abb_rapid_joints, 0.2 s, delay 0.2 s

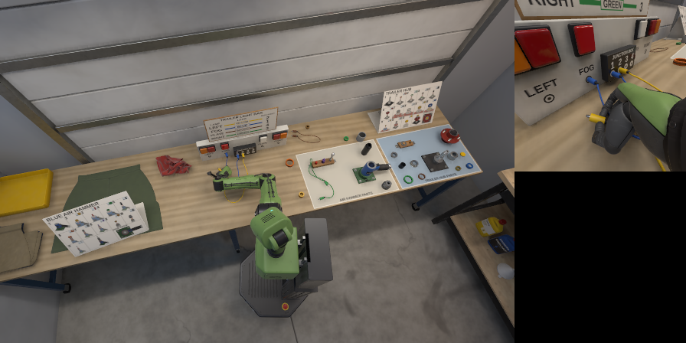R joints -8 49 93 -93 152, 368 -601 14, 43 -42 -80, -71 -71 -1, 3, tips 18 34 106, 18 58 108, 6 45 62, -10 44 56. Torso joints 670. Base. Camera 120 221 1600, 0 -46 -89, -100 -1 0
MoveAbsJ [-8.2,49.5,93.5,-92.7,152.0], vmax, fine, tool0;
g_MoveTo 2.8;
Set_thumb [18.0,33.8,106.1];
Set_index [18.5,57.9,107.6];
Set_middle [6.2,45.2,62.1];
Set_ring [-10.1,43.8,55.9];
Set_torso [670.3];
Set_base [0.0,0.0,0.0];

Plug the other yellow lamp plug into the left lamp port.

MoveAbsJ [9.2,46.3,78.6,-99.7,152.2], vmax, fine, tool0;
g_MoveTo 0.0;
Set_thumb [18.7,40.2,102.8];
Set_index [19.5,50.4,104.1];
Set_middle [6.2,45.2,62.0];
Set_ring [-10.1,43.5,55.2];
